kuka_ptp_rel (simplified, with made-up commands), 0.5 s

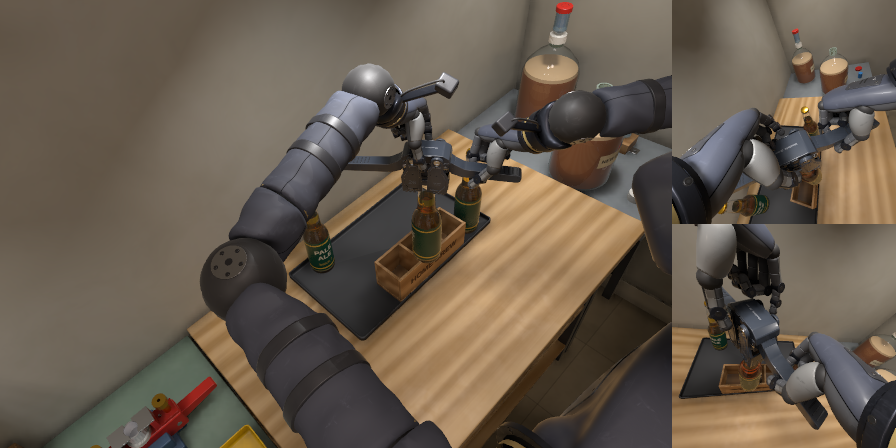R joints 92 62 -93 126 53 -64 93, 523 -178 326, 11 35 -93, 98 -22 3, 0, tips 26 32 123, 18 47 120, 6 45 58, -10 43 55, -22 42 51. L joints 93 12 -82 75 90 -60 25, 580 -111 387, -18 -19 -97, -72 70 0, 43, tips 15 -7 125, 15 -86 126, 6 -44 74, -10 -40 66, -21 -39 59. Torso joints 741. Camera 50 289 944, 63 -25 -74, -49 -86 -13

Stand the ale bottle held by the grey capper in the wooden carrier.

L: PTP_REL {A1 -0.72, A2 0.26, A3 -0.28, A4 0.45, A5 -0.59, A6 0.58, A7 0.13}
L: GRIP(43.0)
